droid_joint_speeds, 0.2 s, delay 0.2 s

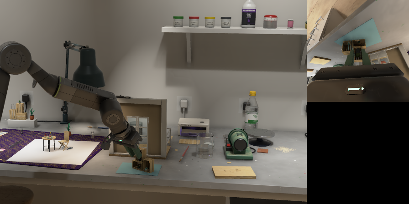R joints 52 33 77 25 40 -43, 444 -488 71, 53 -23 -82, 41 91 1, 22. Torso joints 237. Base. Camera -1122 -943 624, 95 23 -21, 24 -97 1

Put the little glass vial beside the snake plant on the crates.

[-0.18, -0.25, 0.34, -0.17, -0.15, 0.28, 0.80, 0.000, 0.000, 0.000, 0.00]
